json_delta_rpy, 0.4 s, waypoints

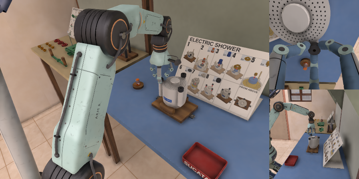R 508 82 170, 0 0 -100, -81 58 0, 19, tips 0 -17 145, 16 8 145, -15 9 145. Camera -94 -310 658, 58 55 -60, 62 -77 -11

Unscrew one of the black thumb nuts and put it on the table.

{"arm": {"position": {"x": 0.9, "y": -0.1, "z": 1.1}, "rotation": {"roll": 0.0, "pitch": 0.0, "yaw": 33.1}, "grip": 0.03, "thumb": {"thumb_x": 0.0, "thumb_y": 17.3, "thumb_z": -9.2}, "index": {"index_x": -21.6, "index_y": -13.3, "index_z": -14.4}, "middle": {"middle_x": 23.9, "middle_y": -12.6, "middle_z": -15.8}}}
